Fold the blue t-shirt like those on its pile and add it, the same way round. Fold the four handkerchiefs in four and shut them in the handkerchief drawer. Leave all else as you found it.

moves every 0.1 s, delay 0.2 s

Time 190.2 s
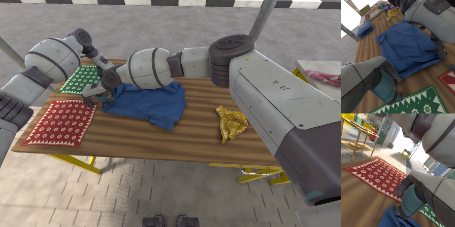C556 R405641363476597500403476505030t521533653i530583655m506583655e547558338 L409643408476597499403476504030t521467653i530417655m506417655e379579305 E500556

R496501500 L496500500
L498500500
hold
hold
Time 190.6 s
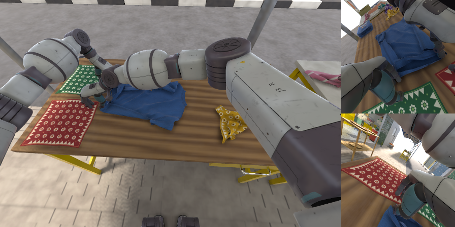C556 R403641363476597500403476505030t521533653i530583655m506583655e544559337 L407643408476597499403476504030t521467653i530417655m506417655e379579304 E500556

R500500500
hold
R500491500t501499500i500501500m500501500 L500491500t500501500i500499500m500499500
R500475500t501498500 L500475500500501500500
R511468499t500499500e514473506 L501468502501499499500
R531477496500500498500e530471506 L503476504501495498500
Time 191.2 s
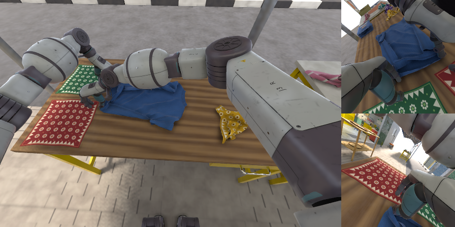C556 R403639363476597500403476505031t521532653i530584655m506583655e545558337 L407641407476597499403476504031t521467653i530416655m506416655e379579304 E500556

R547489493499500497500e541475505 L504487506500492497500
R552492493499500497500e546478502 L505490508501492497500
R552493494499499497500e545479500 L505491508501492498500
R551492493499499497500 L504490507501491498500
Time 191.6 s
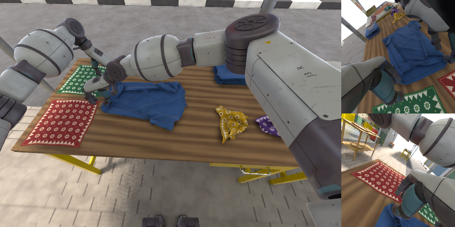C556 R417630361478598500402478505032t521532653i530584655m506584655e555547340 L408631410479598499402479496032t521468653i530416655m506416655e377576305 E500556

R551492492499500497500 L504490507501491497500
R551491492500500497500e544483494 L504489507502492497500
R552492493500500496500e543483492 L505490507502492497500
R552493492499499496500e543486490 L504491507501492497500
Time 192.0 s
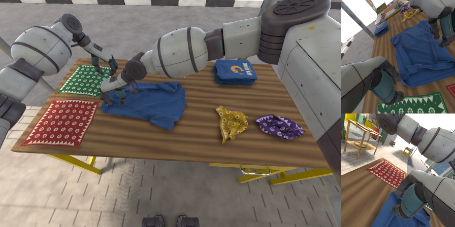C556 R438626358481598500402482505032t521532653i530584655m506584655e574538339 L410627413482598498403482484032t521468653i530416655m506416655e377575305 E500556

R551492493499499497500e545488487 L503490507501491497500
R551492493499500497500e545490485 L504490507501491497500
R551492493499500496500e543491484 L504490507502492498500
R551493492499500496500e543493482 L504491507502492498500
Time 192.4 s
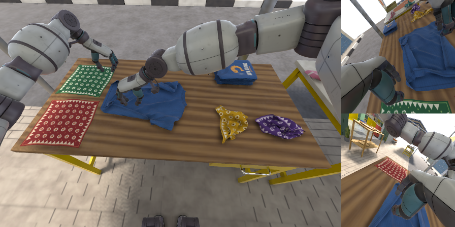C556 R459623355485599501401485504032t521532653i530584655m506584655e592531335 L412623416487599497405486472032t521468653i530416655m506416655e377575304 E500556

R551492493499500496500e542493480 L504490507502491497500
R552491493e543493477 L504489507501491497500
R552492492499499497500e543496475 L504491507501492497500
R552492493500499496500e540495474 L504490507501492497500
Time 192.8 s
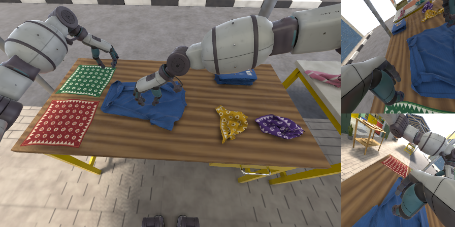C556 R481620352490600500401490505032t521532653i530584655m506584655e611527327 L414619419491600498409491460032t521468653i530416655m506416655e376575304 E500556

R551492493499500496500e540495472 L504490507502492497500
R551492493499500496500e539497470 L504490507502492498500
R551493493e538498468 L504490507501491498500
R552492494500500497500e535497467 L504488507501491497500
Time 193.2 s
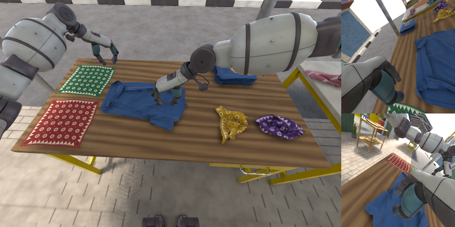C556 R502616348494600500400494505032t521532653i530584655m506584655e628525316 L415615422495600499414495449032t521468653i530416655m506416655e376574304 E500556

R552493492499500496500e535499465 L504491506501492497500
R552492493499500496500e534499463 L504490507502492497500
R540493495 L503491506502493498500
R521498497
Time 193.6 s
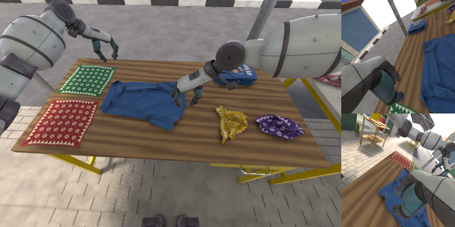C556 R523613345498600500400498505032t521532653i530584655m506584655e644524302 L417611425499600499421499439032t521468653i530416655m506416655e375574304 E500556

hold
hold
hold
R500500500500500499500
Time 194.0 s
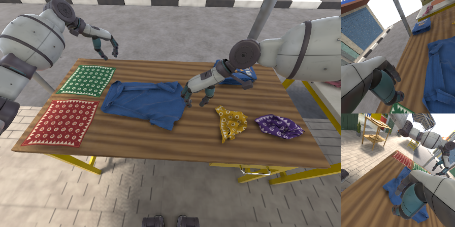C556 R531612344499600500400499505032t521532653i530584655m506584655e651525294 L418609426500600501424500435032t521468653i530416655m506416655e375574303 E500556

hold
L500499499
hold
hold
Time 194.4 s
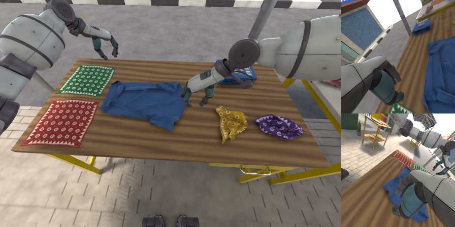C556 R531612344500600500400500505032t521532653i530584655m506584655e651524295 L418609426500600501424500435032t521468653i530416655m506416655e375574303 E500556

L500500500
hold
L501501498500499500500t500501500i500499500m500499500
L502507488499494500500t500505500i500496500m500496500
L504515477499490500500t500508500i500492500m500492500
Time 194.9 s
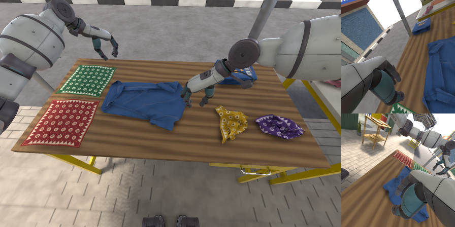C556 R531612344500600500400500505032t521532653i530584655m506584655e651524295 L418609426500600501424500435032t521468653i530416655m506416655e375574303 E500556

L505519470500487500500t500511500i500490500m500490500e474511467
L504519469501486500500t500511500i500489500m500489500e474509466
L504518469500486499500t500512500i500489500m500489500e477508468
L505519470500487499500t500512500i500489500m500489500e480507470
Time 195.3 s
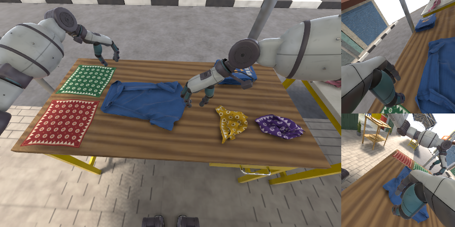C556 R531612344500600500400500505032t521532653i530584655m506584655e651524294 L419614418499600500433499426047t521475654i530408655m506408655e368577294 E500556

L505519470500487499500t500512500i500489500m500489500
L505519470500487499500t500510500i500490500m500490500
L505519470499487500500
L505519470499487500500
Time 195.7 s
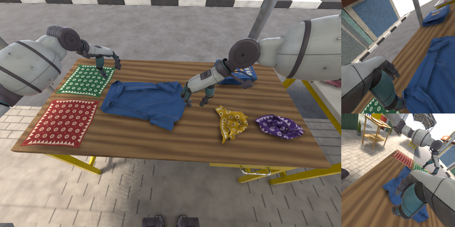C556 R531612344500600500400500505032t521532653i530584655m506584655e651524294 L421622405500600500449500414075t521490654i530394655m506394655e359580281 E500556

L505519470500487500500
L505518472500487500500
L503511482500492500500
hold
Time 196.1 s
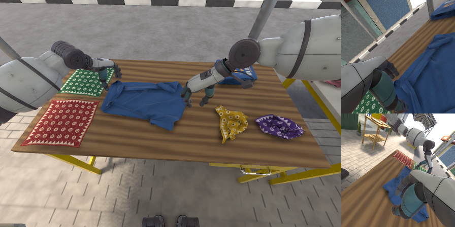C556 R531612344500600500400500505032t521532653i530584655m506584655e651524294 L423630393500600500467500406087t521496654i530388655m506388655e354582271 E500556

L500501500
hold
hold
hold
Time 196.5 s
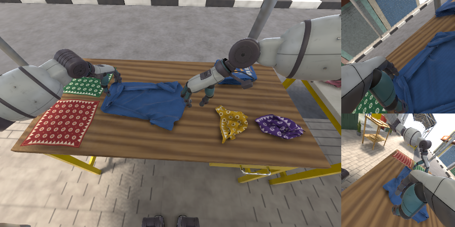C556 R531612344500600500400500505032t521532653i530584655m506584655e651524294 L424633388500600500473500404087t521496654i530388655m506388655e352583267 E500556

hold
hold
hold
L499501501
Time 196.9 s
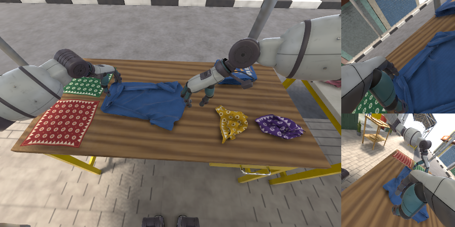C556 R531612344500600500400500505032t521532653i530584655m506584655e651524294 L424633388500600500473500404087t521496654i530388655m506388655e353583267 E500556

hold
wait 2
L501507500
L502514500
L503518499
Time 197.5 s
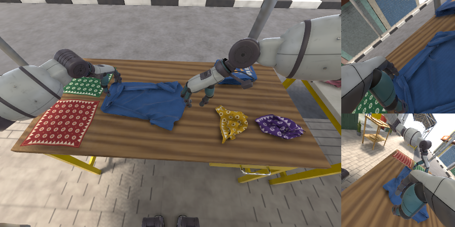C556 R531612344500600500400500505032t521532653i530584655m506584655e651524294 L424633388500600500473500404087t521496654i530388655m506388655e353583267 E500556

L503516500
L503516500
L502515500
L497510500
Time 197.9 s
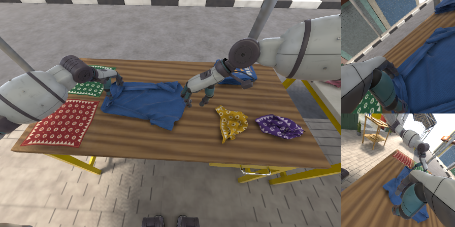C556 R531612344500600500400500505032t521532653i530584655m506584655e651524294 L425640388500600500473500404087t521496654i530388655m506388655e354586267 E500556

L492504501
L489500502
L489500502e496493498
L489501501
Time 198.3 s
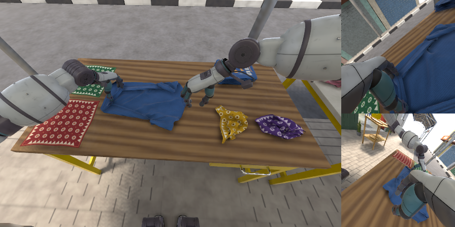C556 R531612344500600500400500505032t521532653i530584655m506584655e651524294 L423643388500600500473500404087t521496654i530388655m506388655e354587266 E500556

L490501501
L490502501
L489500502
L489500502
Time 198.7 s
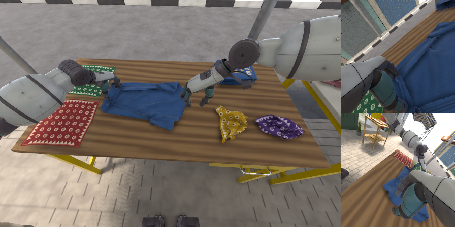C556 R531612344500600500400500505032t521532653i530584655m506584655e651524295 L419644389500600500473500404088t521496654i530388655m506388655e353585265 E500556

L489500501
L489501501
L489501502
L490501502
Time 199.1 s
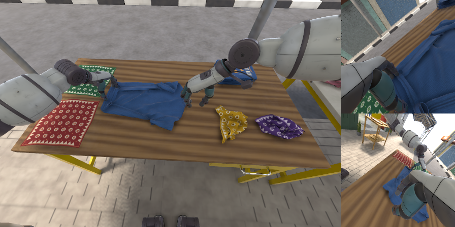C556 R531612344500600500400500505032t521532653i530584655m506584655e651524295 L414644390500600500473500404088t521496654i530388655m506388655e352584264 E500556

L489500502
L489500502
L490500501
L493501501
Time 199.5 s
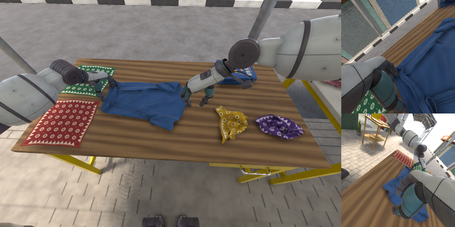C556 R531612344500600500400500505032t521532653i530584655m506584655e651524294 L410644390500600500473500404088t521496654i530388655m506388655e351583263 E500556

hold
hold
hold
L500480500m500501500
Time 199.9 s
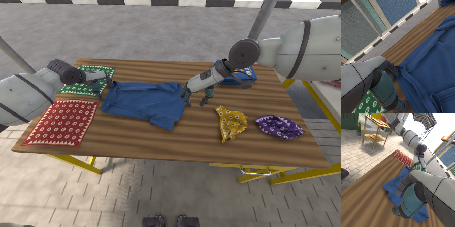C556 R531612344500600500400500505032t521532653i530584655m506584655e651524295 L407645391500600500473500404088t521496654i530388655m506388655e350582263 E500556

L501462501500499500500t501497500i500504500m500505500
L512462512500494500500t500493500i500507500m500508500
L529478522499490500500t500490500i500510500m500511500
L537486530499487500500t500490500i500511500m500511500e526515539
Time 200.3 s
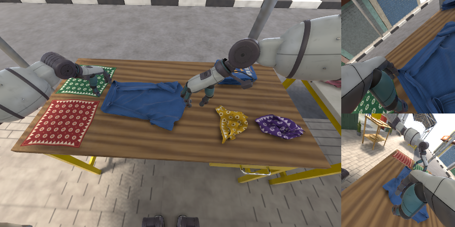C556 R531612344500600500400500505032t521532653i530584655m506584655e651524295 L408635391500600500475500403084t521495654i530390655m506391655e349580263 E500556

L535487530500487500500t500490500i500511500m500511500
L523491519500492501500t500491500i500511500m500511500
L509495507501497501500t500491500i500511500m500511500
Lt500491500i500507500m500506500
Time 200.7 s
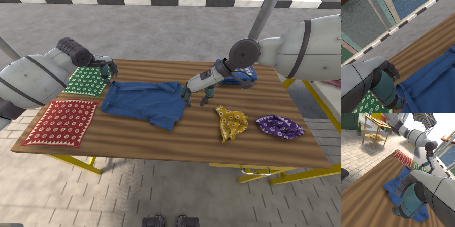C556 R531612344500600500400500505032t521532653i530584655m506584655e651524294 L421628402501600499491499400058t521483654i530403655m506405655e358584276 E500556

Lt500490500i500506500m500506500
Lt500498499i500504499m500502499
Lt501492498i500509498m500506499
Lt500499500i500502500m500501500
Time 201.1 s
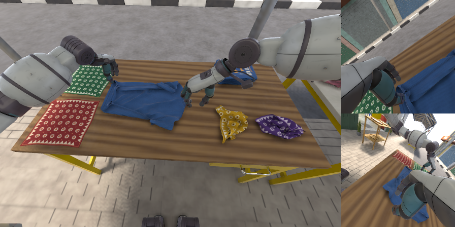C556 R531611344500600500400500505032t521532653i530584655m506584655e651524295 L422628403500600500493500400038t521472654i530413655m506414655e360585279 E500556

R498501503500503500500t500504500i500496500m500496500 L501500500t500496500i500503500m500504500
R495503509500510500500t500506500i500495500m500495500 L502501500t499495501i500504501m500504501
R492505514500516500500i500495500m500495500e493490507 L503502501t500491500i500504500m500505500
R492506516500518500500t500505500i500495500m500494500e492487508 L504503501500499500500t500491500i500504500m500505500
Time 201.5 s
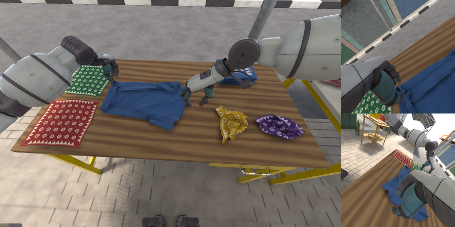C556 R531612345500600500400500508028t521533653i530582655m506582655e651524295 L422628403500600500493500400030t522468653i530418654m506418654e360585279 E500556

R492506516501518500500t500504500i500495500m500495500e489488510 L504502501t500496500i500505500m500505500
R492507515501517500500t500500499i500499500m500499500e490490510 L505503500t500500499i500501500m500501500
R492505516501517500500t500506499i500496499m500498499e491493509 L504501501500499500500t500494498i500504499m500503499
R492505515501518500500t500501500i500498500m500499500e490498510 L504502501t500499500i500501500m500502500
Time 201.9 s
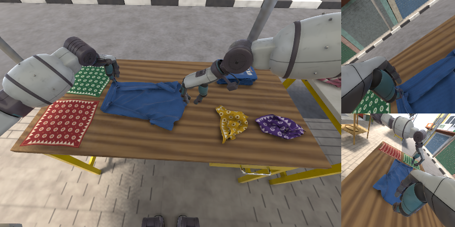C556 R528614351500600499406500533016t522539653i530576655m506575655e647520298 L424629403500600500493500400016t522460653i530424655m506424655e361586279 E500556

R491505516501518500500i500498500m500499500e491503510 L503502501i500501500m500501500
R491509515501518500500t500505499i500495499m500497499e491509511 L504507499t501495499i500505499m500503499
R491504517501518500500t500501500i500501500m501500500 L503499502501499500500t501486496i499510497m500505498
R492507515501518500500i500501500 L504504500t500501500i500499500m499500500
